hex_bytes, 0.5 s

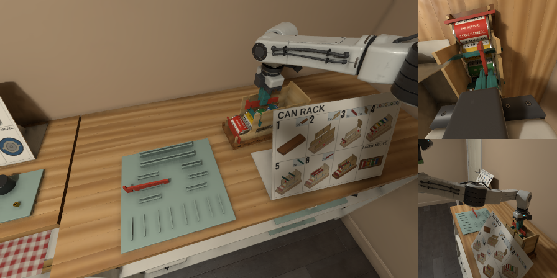R 203 468 551, 0 100 0, -32 0 95, 5. Base. Camera 612, 0 79 62, 100 0 0

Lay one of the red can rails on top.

7FC80689B800800800FF0800800800
